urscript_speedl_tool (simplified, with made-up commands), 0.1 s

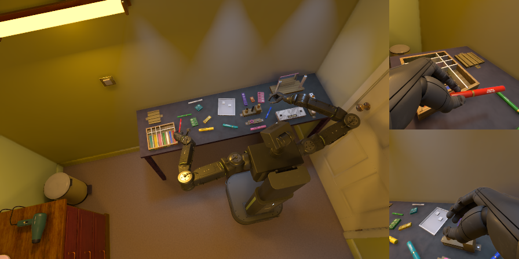R 405 1319 871, -80 58 -16, -19 0 98, 14, tips 13 26 104, 20 52 105, 5 52 106, -9 33 56, -18 33 50. L -241 1482 751, 4 65 75, 100 0 -5, 2, tips 14 -28 104, 14 -47 106, 6 -38 53, -9 -36 47, -18 -35 43. Base. Camera 1586, -8 89 45, 100 8 0

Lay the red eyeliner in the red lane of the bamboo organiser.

right: speedl(in_tool([0.000, 0.000, 0.000, 0.00, 0.00, 0.00]), a=5)
right: rq_move(211)
right: set_thumb([0.000, 0.000, 0.000])
right: set_index([0.000, 0.000, 0.000])
right: set_middle([0.000, 0.000, 0.000])
right: set_ring([0.000, 0.000, 0.000])
right: set_little([0.000, 0.000, 0.000])
left: speedl(in_tool([-0.109, -0.116, -0.009, 0.60, 0.08, -0.42]), a=5)
left: rq_move(253)
left: set_thumb([0.000, 0.000, 0.000])
left: set_index([0.000, 0.000, 0.000])
left: set_middle([0.000, 0.000, 0.000])
left: set_ring([0.000, 0.000, 0.000])
left: set_little([0.000, 0.000, 0.000])
set_base([0.000, 0.000, 0.00])
